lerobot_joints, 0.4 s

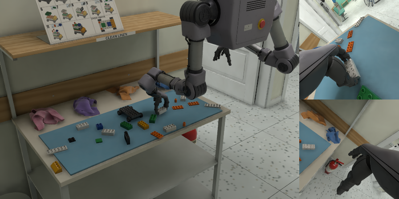R joints -26 19 140 9 -75 14, 330 -310 237, 0 0 -100, 100 0 0, 96, tips 15 -12 123, 26 105 124, 5 106 125, -16 106 122, -40 102 103. L joints -3 -5 93 32 -84 -82, 365 141 37, 0 1 -100, -19 98 1, 58, tips 15 -10 125, 24 -83 125, 5 -83 125, -11 -40 64, -27 -38 58. Torso joints 603. Base. Camera -948 1187 935, 72 -53 -44, -60 -80 -1
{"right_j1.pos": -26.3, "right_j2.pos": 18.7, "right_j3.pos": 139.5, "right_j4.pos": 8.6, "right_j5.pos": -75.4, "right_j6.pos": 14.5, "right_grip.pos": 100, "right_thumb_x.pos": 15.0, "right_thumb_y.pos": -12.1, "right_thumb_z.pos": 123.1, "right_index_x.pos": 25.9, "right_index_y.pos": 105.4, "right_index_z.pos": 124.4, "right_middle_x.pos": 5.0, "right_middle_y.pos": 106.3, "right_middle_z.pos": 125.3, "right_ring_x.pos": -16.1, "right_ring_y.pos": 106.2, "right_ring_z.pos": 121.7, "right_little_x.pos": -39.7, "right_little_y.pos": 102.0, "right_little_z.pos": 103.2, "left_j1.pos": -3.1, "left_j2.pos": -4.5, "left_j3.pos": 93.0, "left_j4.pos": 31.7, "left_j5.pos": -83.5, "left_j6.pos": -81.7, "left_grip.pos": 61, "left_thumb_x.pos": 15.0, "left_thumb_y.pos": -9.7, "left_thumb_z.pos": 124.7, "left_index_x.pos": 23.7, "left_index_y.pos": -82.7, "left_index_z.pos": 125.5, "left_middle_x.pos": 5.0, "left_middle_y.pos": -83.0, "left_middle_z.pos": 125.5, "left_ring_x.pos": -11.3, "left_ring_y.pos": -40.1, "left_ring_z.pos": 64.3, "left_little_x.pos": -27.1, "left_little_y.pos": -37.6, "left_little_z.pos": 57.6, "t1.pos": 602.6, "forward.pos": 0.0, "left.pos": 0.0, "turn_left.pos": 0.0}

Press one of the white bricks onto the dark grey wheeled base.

{"right_j1.pos": -26.3, "right_j2.pos": 18.8, "right_j3.pos": 139.5, "right_j4.pos": 8.6, "right_j5.pos": -75.4, "right_j6.pos": 14.6, "right_grip.pos": 100, "right_thumb_x.pos": 15.0, "right_thumb_y.pos": -12.0, "right_thumb_z.pos": 123.1, "right_index_x.pos": 25.9, "right_index_y.pos": 105.4, "right_index_z.pos": 124.4, "right_middle_x.pos": 5.0, "right_middle_y.pos": 106.3, "right_middle_z.pos": 125.3, "right_ring_x.pos": -16.1, "right_ring_y.pos": 106.2, "right_ring_z.pos": 121.8, "right_little_x.pos": -39.7, "right_little_y.pos": 102.0, "right_little_z.pos": 103.2, "left_j1.pos": -4.5, "left_j2.pos": -1.8, "left_j3.pos": 99.2, "left_j4.pos": 31.9, "left_j5.pos": -79.9, "left_j6.pos": -68.0, "left_grip.pos": 44, "left_thumb_x.pos": 17.9, "left_thumb_y.pos": -48.3, "left_thumb_z.pos": 115.6, "left_index_x.pos": 21.8, "left_index_y.pos": -61.9, "left_index_z.pos": 122.5, "left_middle_x.pos": 5.0, "left_middle_y.pos": -63.2, "left_middle_z.pos": 120.4, "left_ring_x.pos": -11.4, "left_ring_y.pos": -40.1, "left_ring_z.pos": 60.0, "left_little_x.pos": -27.1, "left_little_y.pos": -37.6, "left_little_z.pos": 54.8, "t1.pos": 602.6, "forward.pos": 0.0, "left.pos": 0.3, "turn_left.pos": 0.0}
